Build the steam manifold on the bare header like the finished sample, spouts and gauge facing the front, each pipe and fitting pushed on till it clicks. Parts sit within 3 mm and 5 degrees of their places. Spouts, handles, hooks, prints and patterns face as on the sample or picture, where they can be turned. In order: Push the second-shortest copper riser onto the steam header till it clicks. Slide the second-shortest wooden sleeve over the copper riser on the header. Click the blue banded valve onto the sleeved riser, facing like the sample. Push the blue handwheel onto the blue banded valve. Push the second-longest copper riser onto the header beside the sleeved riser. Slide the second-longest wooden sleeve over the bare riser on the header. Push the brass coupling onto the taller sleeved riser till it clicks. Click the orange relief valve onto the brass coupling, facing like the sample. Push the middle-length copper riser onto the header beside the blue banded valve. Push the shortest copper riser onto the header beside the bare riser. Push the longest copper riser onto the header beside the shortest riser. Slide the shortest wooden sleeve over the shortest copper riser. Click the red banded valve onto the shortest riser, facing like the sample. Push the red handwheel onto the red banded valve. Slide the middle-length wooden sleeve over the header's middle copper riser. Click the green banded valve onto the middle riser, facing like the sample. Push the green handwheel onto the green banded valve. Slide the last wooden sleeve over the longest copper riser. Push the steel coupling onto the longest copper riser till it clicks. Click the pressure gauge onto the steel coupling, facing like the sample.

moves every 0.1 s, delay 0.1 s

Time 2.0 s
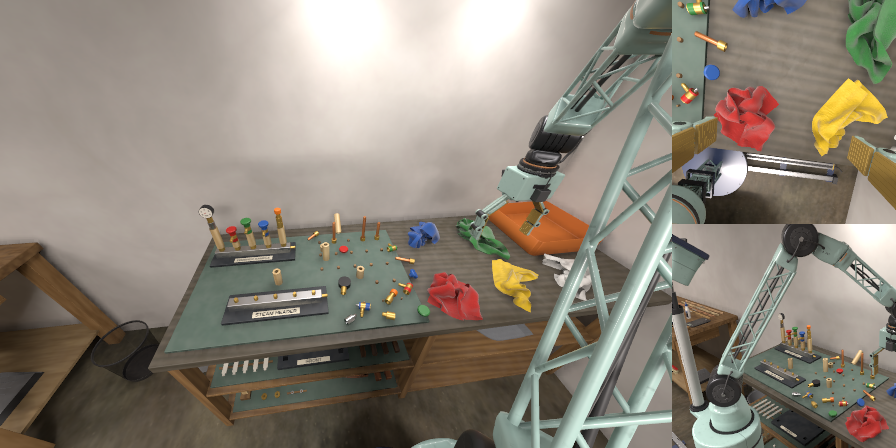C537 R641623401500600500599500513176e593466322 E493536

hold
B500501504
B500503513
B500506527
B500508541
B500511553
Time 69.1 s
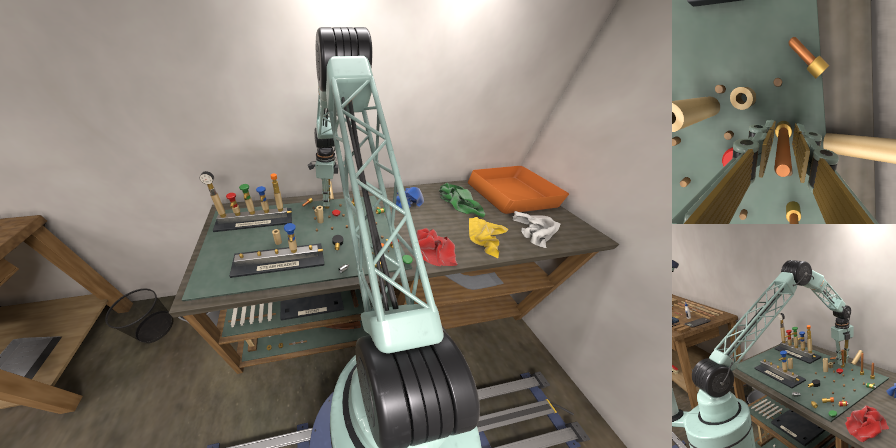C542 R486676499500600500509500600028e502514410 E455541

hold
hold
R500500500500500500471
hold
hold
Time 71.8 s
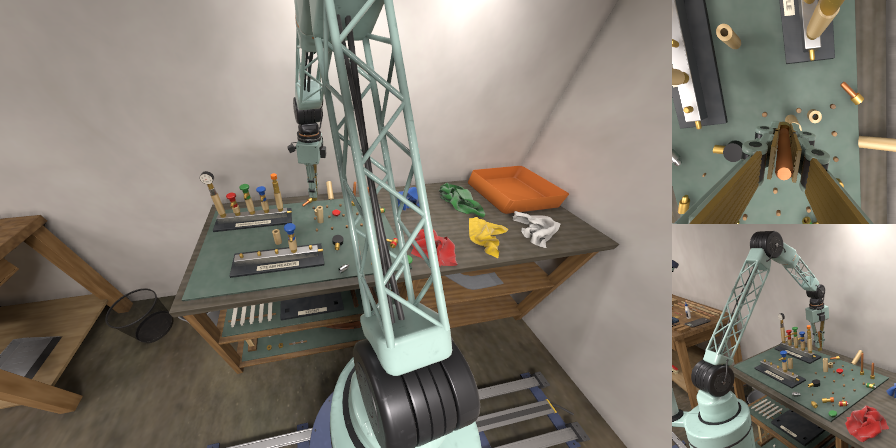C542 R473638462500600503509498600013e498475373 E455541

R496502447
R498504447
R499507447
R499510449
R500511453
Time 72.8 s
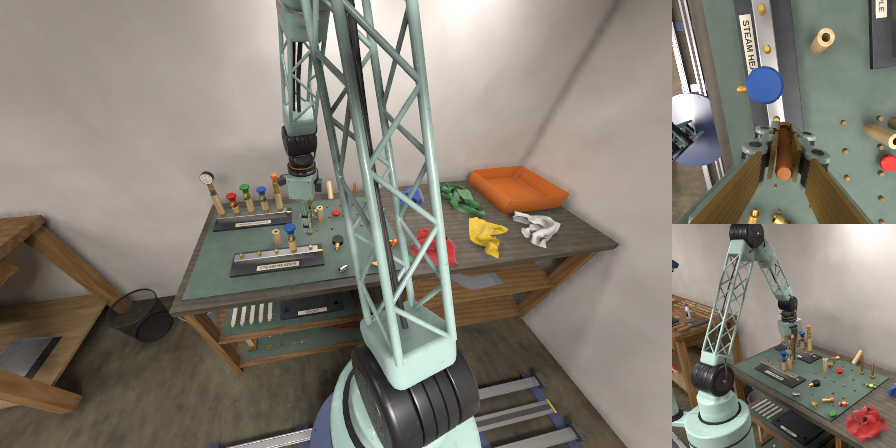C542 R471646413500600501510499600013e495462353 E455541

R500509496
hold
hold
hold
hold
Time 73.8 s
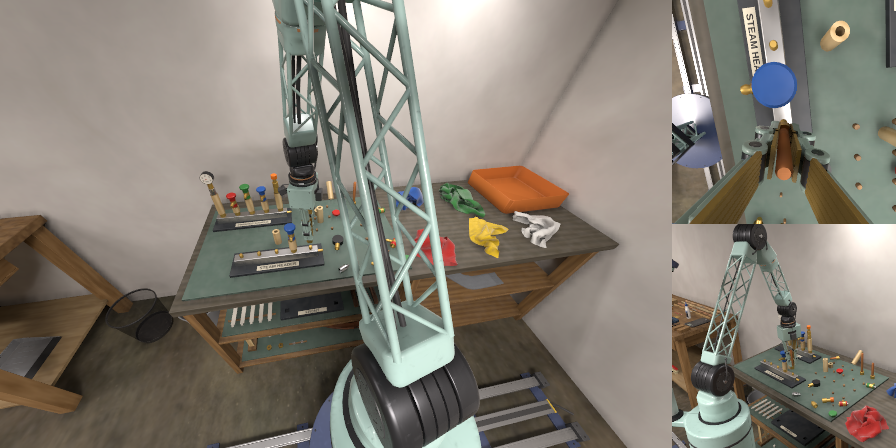C542 R471654410500600500510500600013e493465358 E455541

R500513500
R500509500
R500508500
R500508500
R500508500
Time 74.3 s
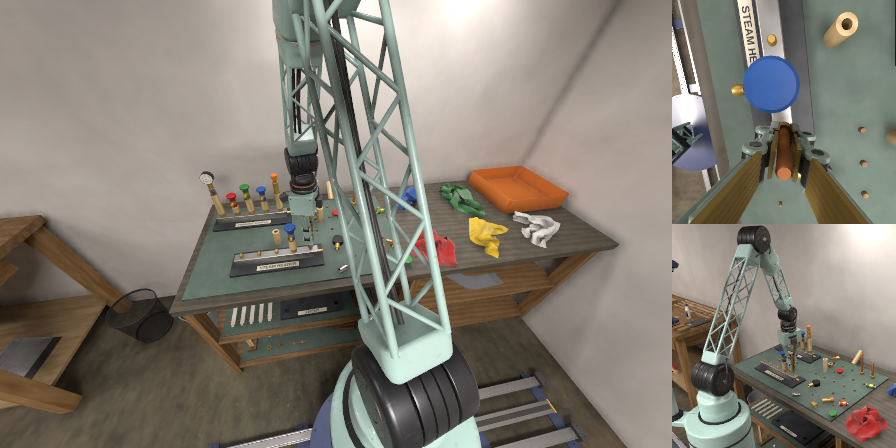C542 R471660410500600500510500600013e491469363 E455541

R500508500
R500508500
R500510501
R500511500
R499513501
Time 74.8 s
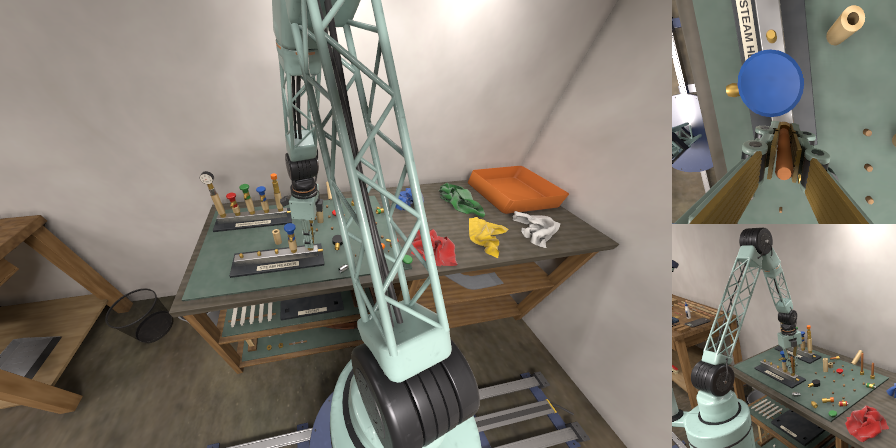C542 R471664410500600500510500600013e489472366 E455541

R499516501
hold
hold
R500508501
R500501501
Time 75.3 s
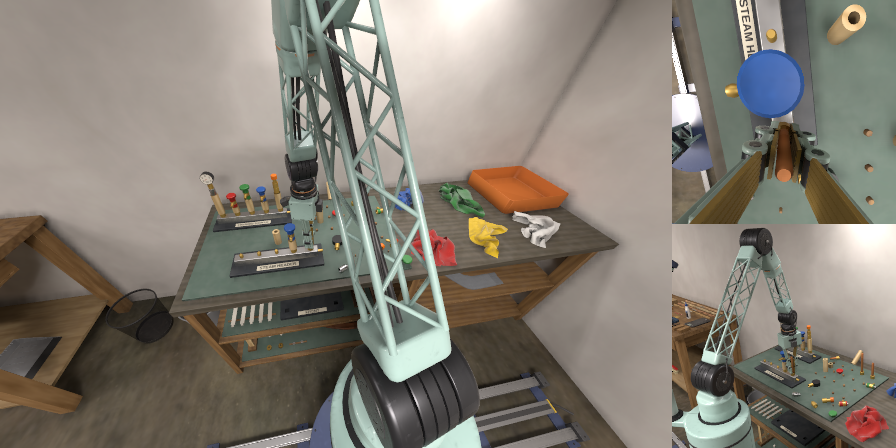C542 R471665411500600500510500600013e489472367 E455541

R500499501
hold
R499498501
hold
hold
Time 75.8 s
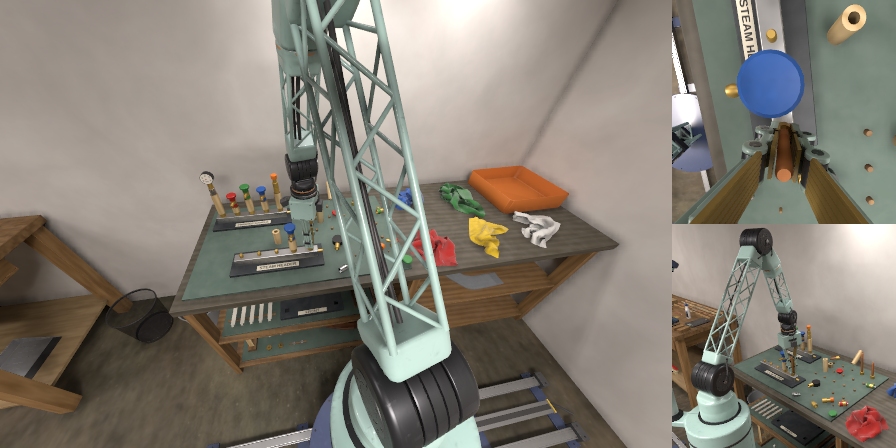C542 R471664410500600500510500600013e489472366 E455541

R500499501500500500510
hold
hold
hold
hold
hold
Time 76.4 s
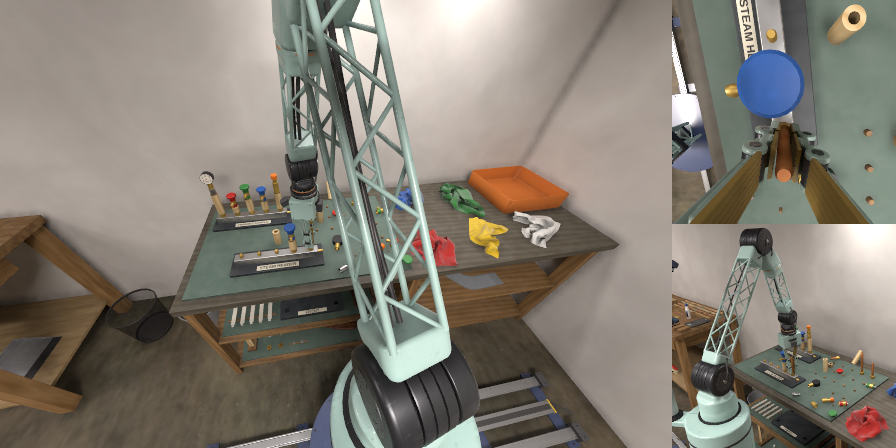C542 R471664410500600500510500600014e489472366 E455541

hold
hold
R500497499
R500493499
R500486500
R500478501
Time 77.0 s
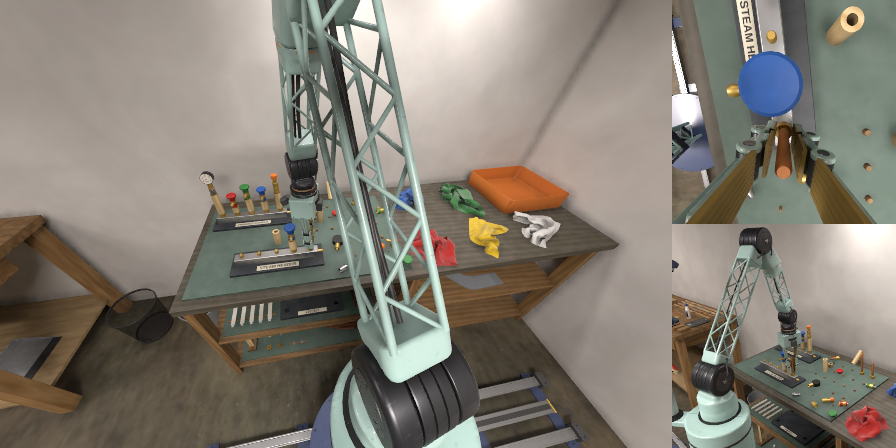C542 R471663410500600500510500600023e490471365 E455541

R500467500
R500459499
R500455499500500500500
R500456500
R500461503501500500500
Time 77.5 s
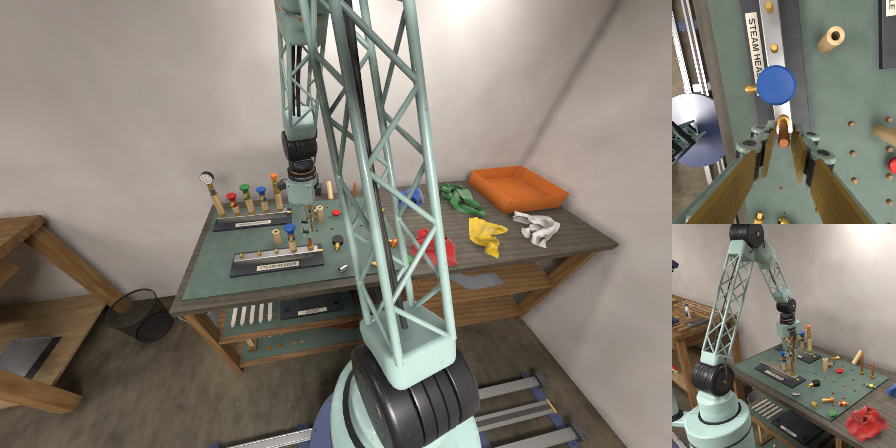C542 R471645410500600501510499600023e495461351 E455541

R500469507502500501500
R501479515503501501500
R503489526502501501500
R504499537
R506508546
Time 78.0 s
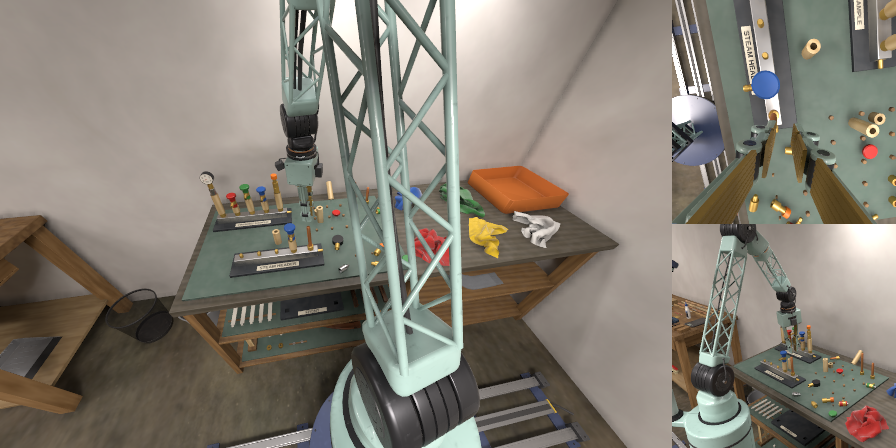C542 R472630416498600505511495599023e500455342 E455541

R506514550500500499506
R506518551500500499500
R506520550500500499522
R506521550
R506522549
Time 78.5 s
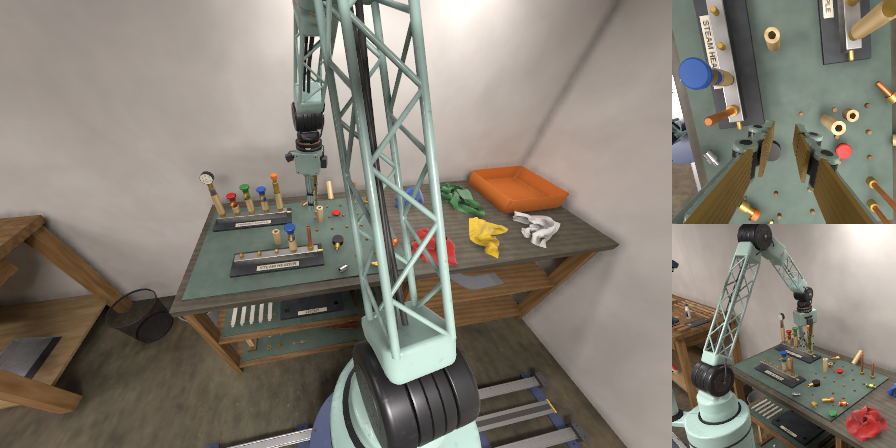C542 R475637441499600502510499599036e499467362 E455541

R506523545502499500500
R505523540501499500500
R504522534501499499500
R503521526
R502519518
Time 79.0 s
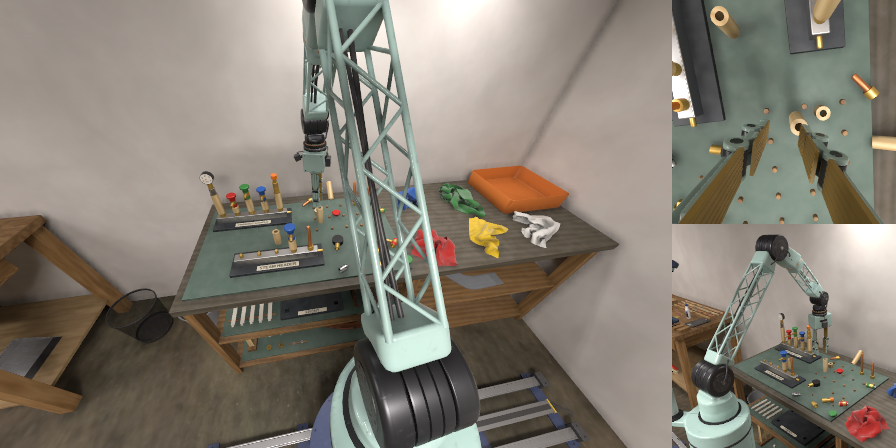C542 R478648463499600499509501600045e499482382 E455541

R501515511502500500500
R500511505501500500500
R500507502
hold
hold
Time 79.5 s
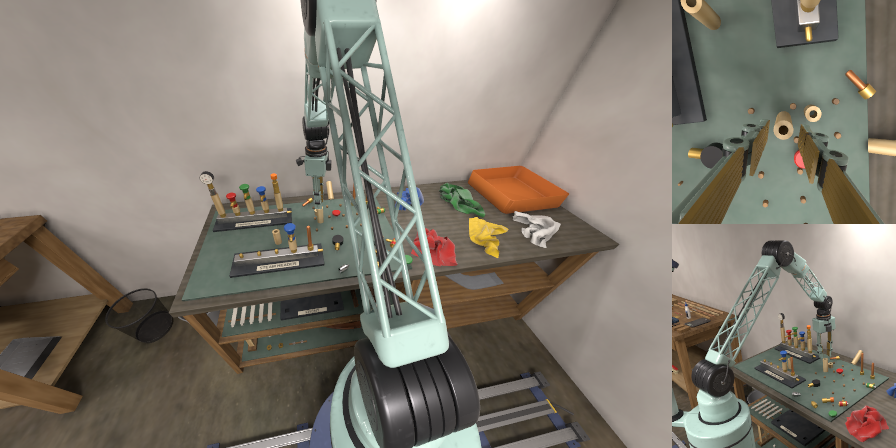C542 R478656469500600500509500600045e498488388 E455541

R500504499
R500509499
R500516500
R500521500
R500522500
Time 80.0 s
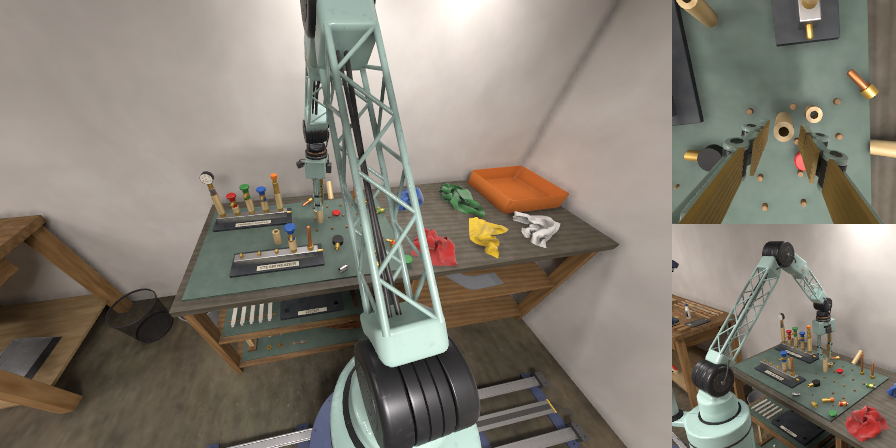C542 R478659469500600500509500600045e498489389 E455541

R500518500
R500512500
R500508500
R500504500
hold
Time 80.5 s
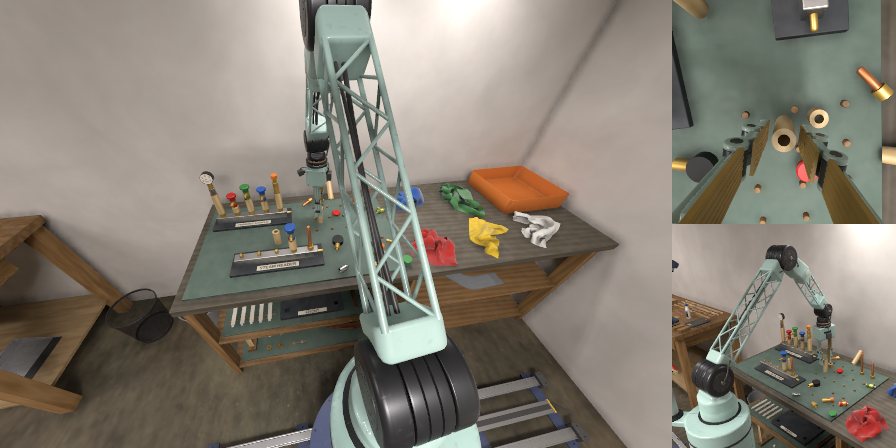C542 R478668469500600500509500600045e497494393 E455541

R500500500500500500460
R500500500500500500460
R500500500500500500460
R500500500500500500460
hold
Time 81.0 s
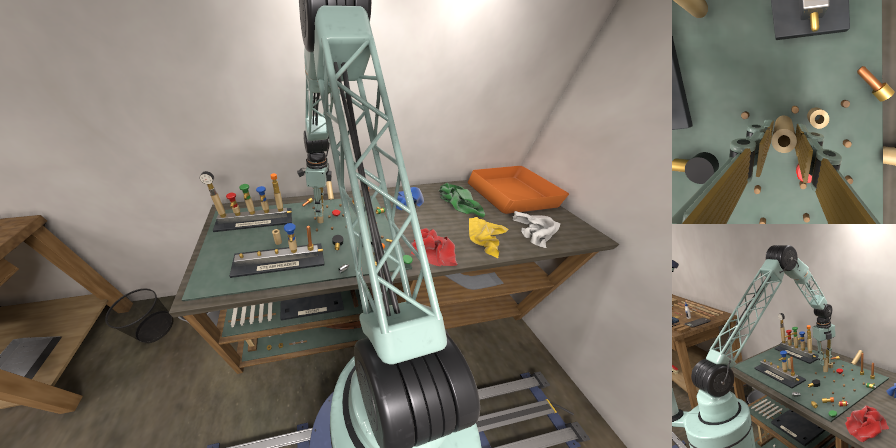C542 R478668469500600500509500600031e497494394 E455541

hold
hold
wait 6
R500495500
R500490500
R500481499
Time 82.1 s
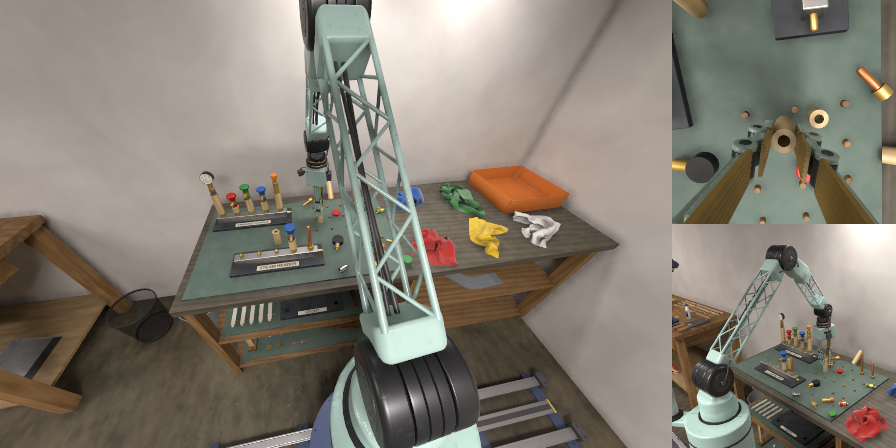C542 R478667469500600500509500600030e497494393 E455541

R500474497
R499465490
R498459482
R497458472
R496460465
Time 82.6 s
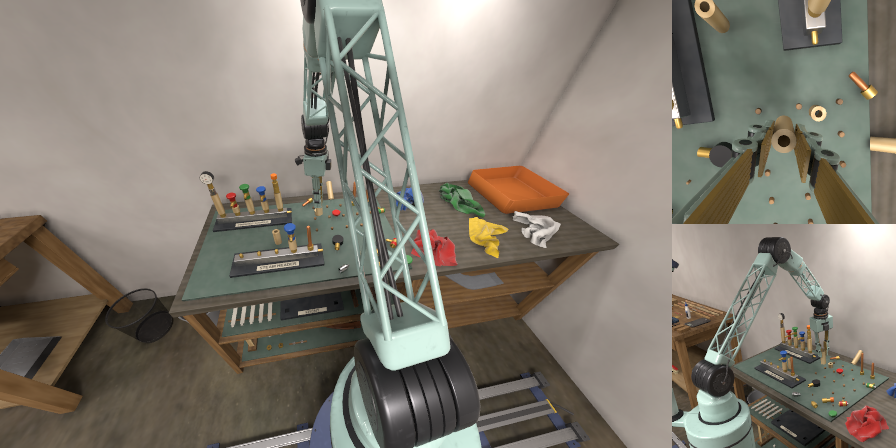C542 R478650463500600502509499600030e499484384 E455541

R495463461
R495466459
R495467457
R495468456
R494469455
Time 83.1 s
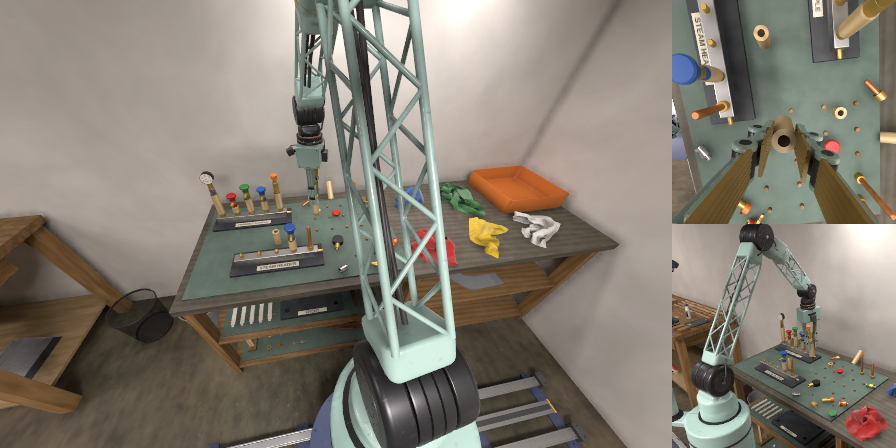C542 R475631442500600503509497600030e500466362 E455541

R495471456
R495474457
R495477460497501500500
R495482464
R496487469
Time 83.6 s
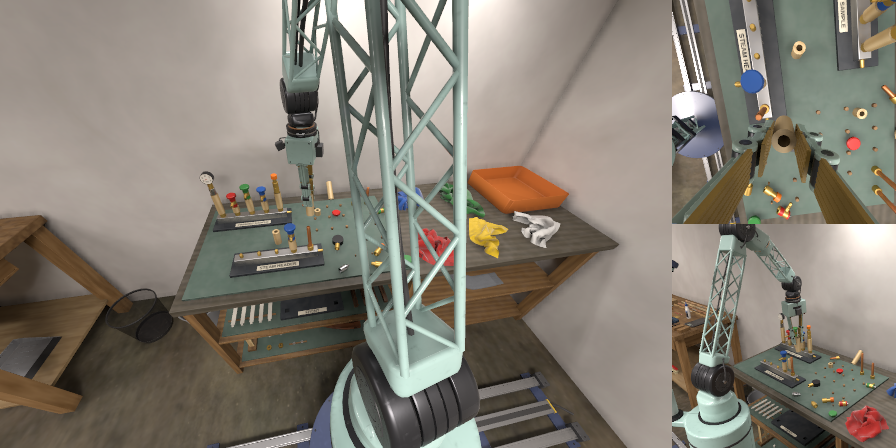C542 R473617420500600502510498599030e503454339 E455541

R497495475
R498503481
R498507489
R499507495
R500504499
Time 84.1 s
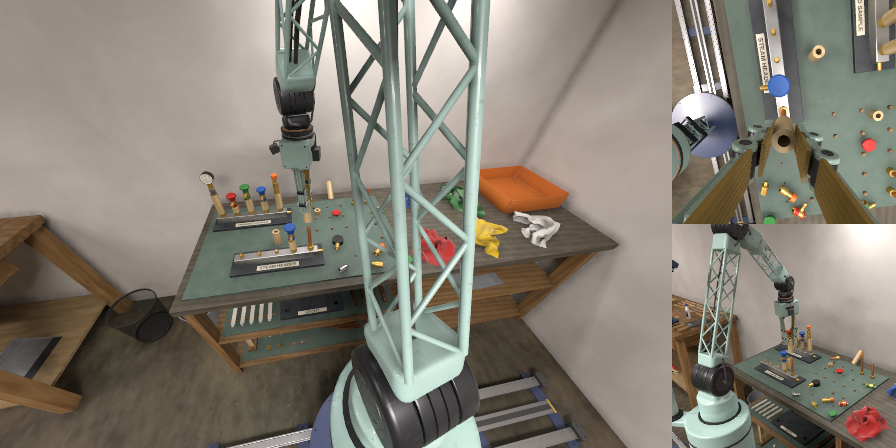C542 R471617410500600500510500600030e504450331 E455541

hold
hold
R500500501
hold
hold
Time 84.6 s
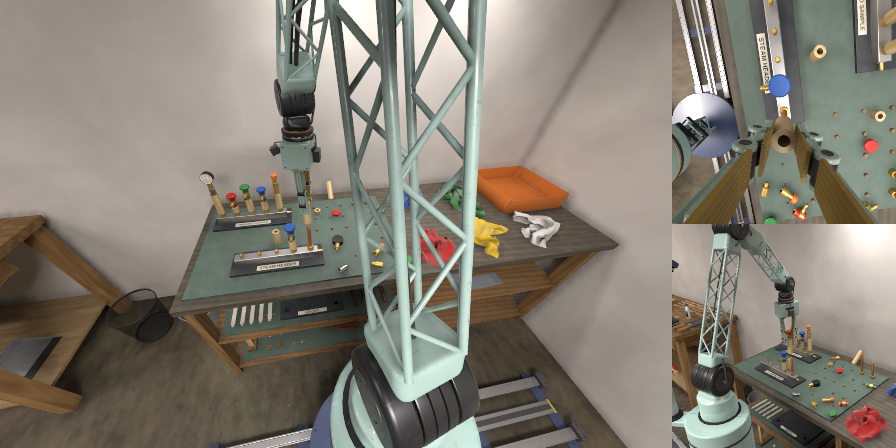C542 R471617410500600500510500599030e503451331 E455541

R500505500
R500511500501500500500
R500515500
R500514500
R500511500
